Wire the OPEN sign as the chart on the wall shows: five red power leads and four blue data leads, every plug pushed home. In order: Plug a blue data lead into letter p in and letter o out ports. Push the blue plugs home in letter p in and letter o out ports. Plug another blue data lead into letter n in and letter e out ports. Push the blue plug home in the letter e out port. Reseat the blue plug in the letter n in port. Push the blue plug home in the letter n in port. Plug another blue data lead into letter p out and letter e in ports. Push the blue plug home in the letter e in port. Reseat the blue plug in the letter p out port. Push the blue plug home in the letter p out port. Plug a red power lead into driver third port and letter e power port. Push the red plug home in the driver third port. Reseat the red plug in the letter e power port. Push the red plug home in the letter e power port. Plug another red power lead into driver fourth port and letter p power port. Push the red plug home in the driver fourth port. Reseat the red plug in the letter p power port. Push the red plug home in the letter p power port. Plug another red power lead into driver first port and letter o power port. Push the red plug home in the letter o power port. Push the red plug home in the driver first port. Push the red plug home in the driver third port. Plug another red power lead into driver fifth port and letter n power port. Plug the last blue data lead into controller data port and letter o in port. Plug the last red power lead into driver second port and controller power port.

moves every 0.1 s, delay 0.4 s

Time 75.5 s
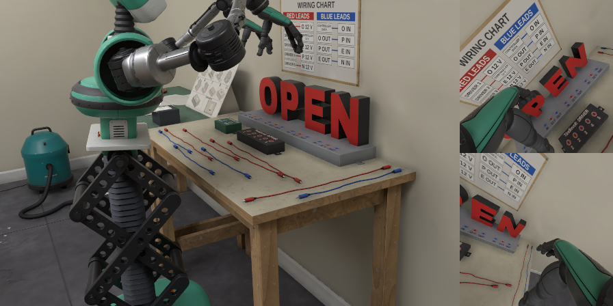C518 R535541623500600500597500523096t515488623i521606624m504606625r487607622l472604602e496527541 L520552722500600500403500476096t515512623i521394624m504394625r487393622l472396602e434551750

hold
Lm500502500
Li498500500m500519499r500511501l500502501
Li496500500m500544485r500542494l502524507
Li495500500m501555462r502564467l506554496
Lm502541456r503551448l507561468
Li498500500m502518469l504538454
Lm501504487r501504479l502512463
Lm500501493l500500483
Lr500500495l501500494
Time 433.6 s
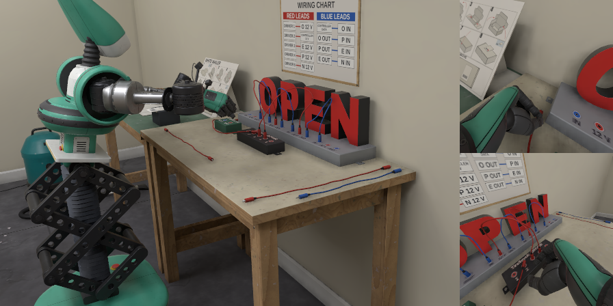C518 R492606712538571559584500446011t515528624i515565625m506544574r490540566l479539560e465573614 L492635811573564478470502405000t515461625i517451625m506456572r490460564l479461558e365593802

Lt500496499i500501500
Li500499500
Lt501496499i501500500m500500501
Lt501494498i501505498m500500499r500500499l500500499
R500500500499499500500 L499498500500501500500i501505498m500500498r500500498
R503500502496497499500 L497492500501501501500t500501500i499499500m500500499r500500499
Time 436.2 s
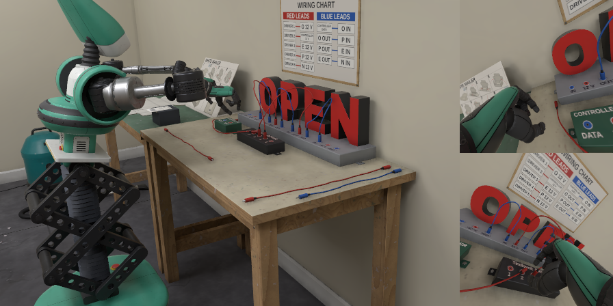C518 R497607719537591517588460523011t515528624i515565625m506544574r490540566l479539560e467564620 L471612802528596508433525430012t515472624i515434626m506456574r490460566l478461560e359574806

R506502503487489494500 L492499491510506509500
R507502503487489495500 L492499492510506509500
R507503504487489495500 L491498492510506509500
R508503504487489495500e500494505 L491499491510506509500
R508503504487489495500e499491506 L491499491510505509500
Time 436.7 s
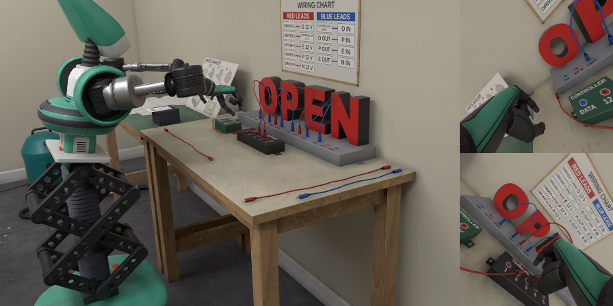C518 R499608720544590502577462551011t515528624i515565625m506544574r490540566l479539560e467561622 L465611798513596525421525444012t515472624i515434626m506456574r490460566l478461560e361571806

R509503504487489495500 L491499492510505509500
R510504504487489495500 L491498492510506509500
R510508504487489495500 L490500491510506510500
R512507504487489494500 L490498491511506510500
R514508502487489495500 L489497490511507510500
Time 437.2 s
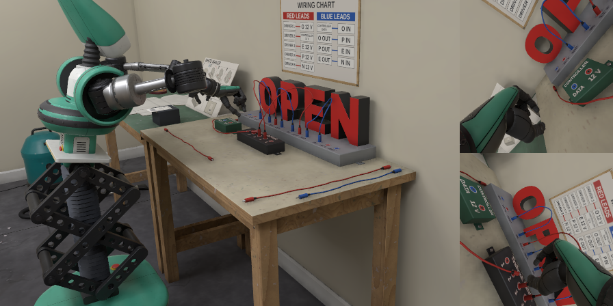C518 R504610722553584490560471574011t515528624i515565625m506544574r490540566l479539560e467558624 L460610794501590543412521457012t515472624i515434626m506456574r490460566l478461560e363569805

R514509500488490496500 L489495491511507510500t500499500
R511508499491492496500 L490496493509505509500
R507506498494494497500 L493497495506504506500
R504504498497497499500 L496497497504502503500
R502502499499499500500 L498498498502501502500
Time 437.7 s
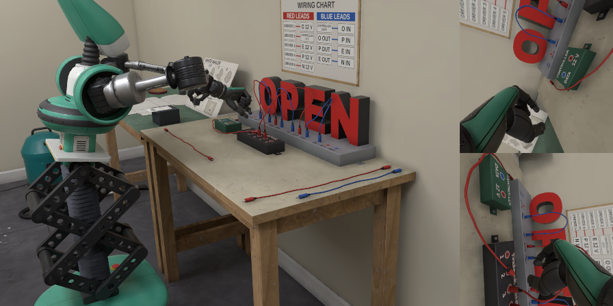C518 R511613723563575482541487590011t515528624i515565625m506544574r490540566l479539560e467556628 L454609790492579561405512472012t515472624i515434626m506456574r490460566l478461560e366566804

hold
R500500500 L499500500
hold
hold
R499511499
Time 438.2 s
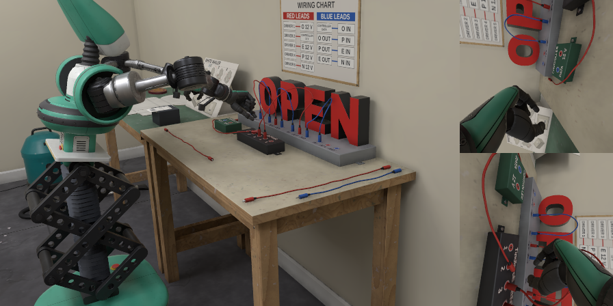C518 R515616722568571480532496595011t515528624i515565625m506544574r490540566l479539560e467556629 L451607788488571570402505479011t515471624i515434626m506456574r490460566l478461560e367564804

R498523498e502507503
R498526498 Le501498500
R499521500
R500516500
R500513500
R499508500
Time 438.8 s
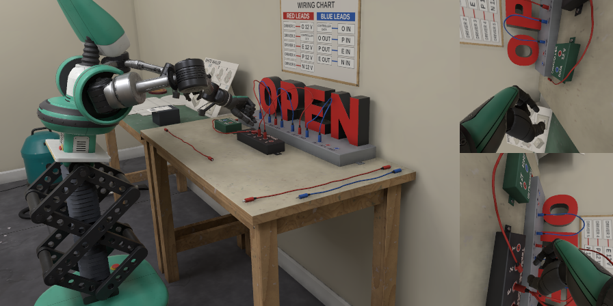C518 R515622722568571480532496595011t515528624i515565625m506544574r490540566l479539560e467558629 L450607788488571569402504479011t515471624i515434626m506456574r490460566l478461560e367565804

R499505500
R500502500
hold
hold
Rt501505500i500496500
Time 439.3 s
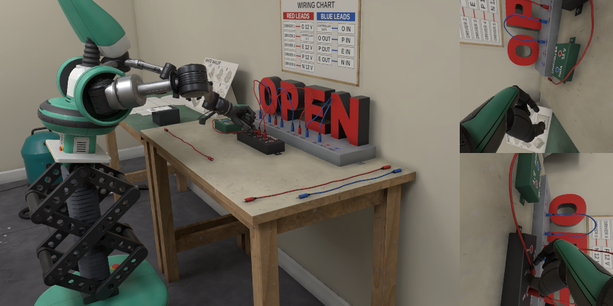C518 R515630722568571480532496595011t515528624i515565625m506544574r490540566l479539560e468562631 L451607788488571570402504479011t515471624i515434626m506456574r490460566l478461560e367564804

hold
Rt502505500
Rt502505500i500496500
Rt502505500
Rt502505500i501496500
Rt502505500i501495500
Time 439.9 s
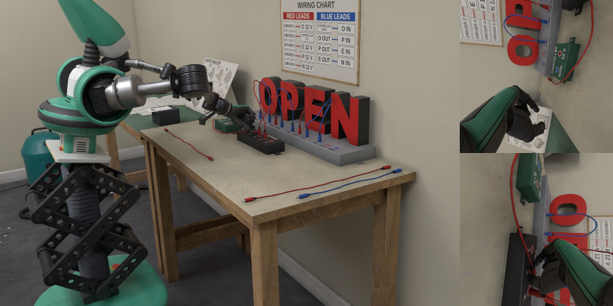C518 R515630722568571480532496595007t513531624i515562625m506544574r490540566l479539560e468563631 L450607788488571570402504479011t515471624i515434626m506456574r490460566l478461560e368564804

Rt502503499i501498499
Rt502508497i501493497m500500498r500500498l500501498
Rt502513495i502488495m500500497r500500497l501500497
Rt502514495i502486495m500500497l501500497
Rm500500497r500500497l501500497
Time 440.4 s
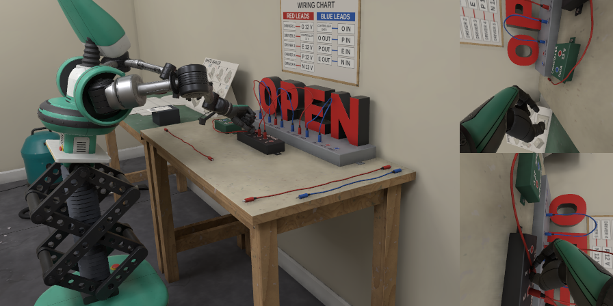C518 R515630722568571480532496595001t514535625i516559626m506544574r490540566l479539560e468563631 L450607788488571570402504479011t515471624i515434626m506456574r490460566l478461560e368564804

Rm500500497r500500497
R500501499m500500497l500500498
Rm500500497r500500497l500500498
hold
Rm500500497r500501497l500501498
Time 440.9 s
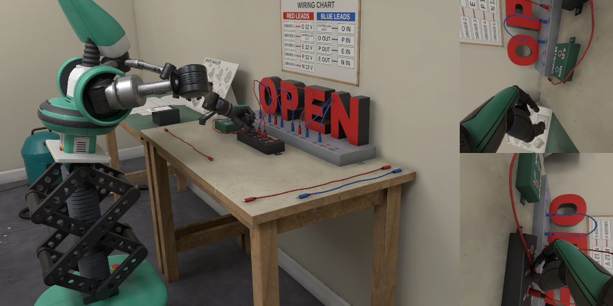C518 R515630722568571480532496595000t514537624i516559625m506544571r490540562l479539556e468563631 L450607788488571569402504479011t515471624i515434626m506456574r490460566l478461560e368564804

hold
hold
Rm500500497r500501498l500501498
R500503500
R500504500
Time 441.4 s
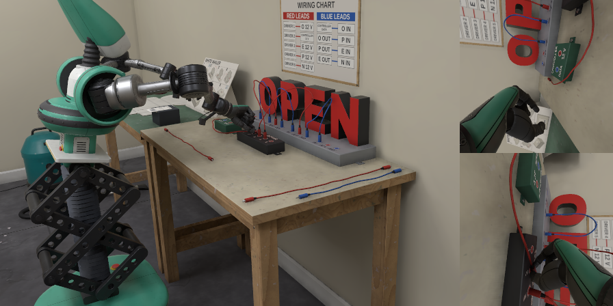C518 R515630722568571480532495595000t514537624i516559625m506544566r490540559l479540553e468563631 L450607788488571569402504479011t515471624i515434626m506456574r490460566l478461560e367564804

R501505499501500504500m500501499r500502499l500501500
R502504498503500512500
R502504498503500514500
R501505499502500508500
R499506499499500499500
R498508500496500490500
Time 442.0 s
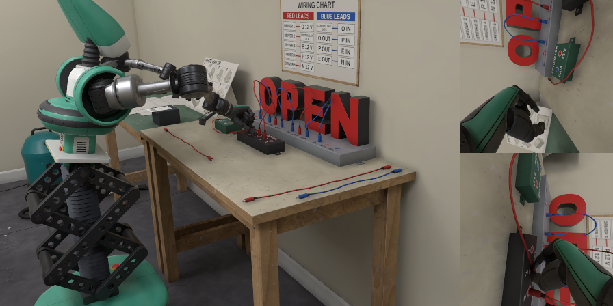C518 R515630722567572481532495595000t514537624i516558625m506545563r490542556l478541551e468563630 L450607788488571570402504479011t515471624i515434626m506456574r490460566l478461560e368564804

R498506500495500488500e501502510
R498503500
R500502500499500499500
hold
R500501499
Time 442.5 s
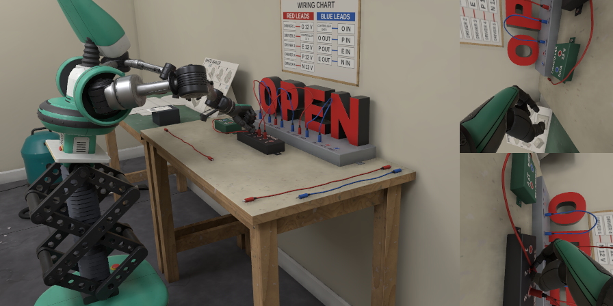C518 R515630722564575482532495595000t513537624i516558625m506545563r490543556l478542551e468563629 L450607788488571570402504479011t515471624i515434626m506456574r490460566l478461560e368564804

hold
hold
R495494499499500502500
R490485498499500505500
R483475496501501508500t503510497i502489496r499500500
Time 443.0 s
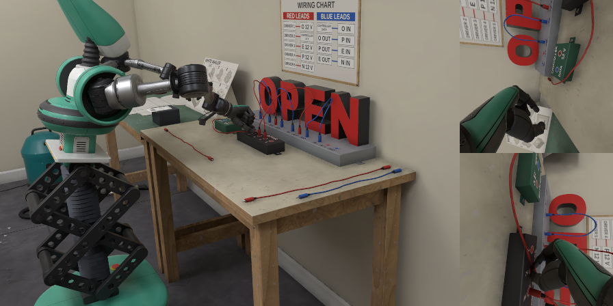C518 R515630722568571481532495595000t513537624i516559625m506545563r490543556l478542551e468563631 L450607788488571570402504479011t515471624i515434626m506456574r490460566l478461560e367564804

R475472491502502511500t502506498i501493498
R471473487503503513500t502505498i501494498m500500501e493482478
R470477483503504514500t501507498i501492498
R470480479504504513500t501509497i501491497
R470484475504504513500t501511497i501490497
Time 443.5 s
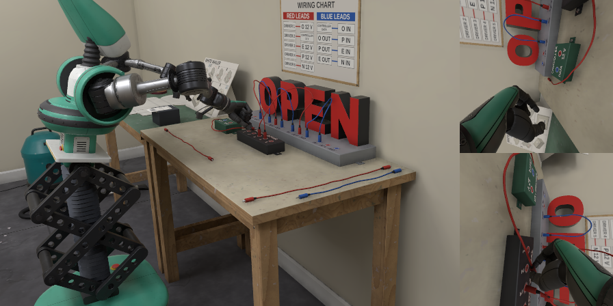C518 R510625721563575480533497594000t514537624i516558625m506545563r490543556l478542551e468559628 L451607788488571569402504479011t515471624i515434626m506456574r490460566l478461560e368564804

R473485472504505513500t502512496i502488496m500500499
R476486469504506512500t502513496i502487495
R480487465504506511500
R485488462504506510500
R490488460503506508500t501513496
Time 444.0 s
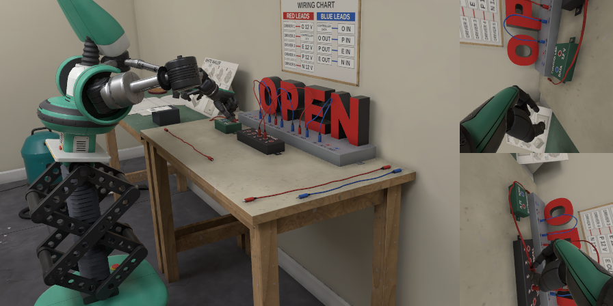C518 R493613712543589484538498592001t514536624i516558625m507545563r490543556l478542551e463554613 L451607788488571569402504479011t515471624i515434626m506456574r490460566l478461560e367563804

R495488458502506507500
R500487459502506506500
R504486459501506504500
R508484461501506503500
R511481463501506503500
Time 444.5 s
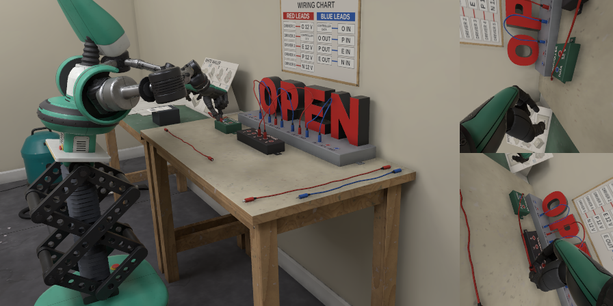C518 R482607693524596488548499588000t515536624i516558625m507545563r490543556l478542551e453559592 L451607788488571569402504479011t515471624i515434626m506456574r490460566l478461560e367563804

R513477466500505502500
R515473470499504501500
R515468476499504501500
R515465481500504501500
R514462487500504501500
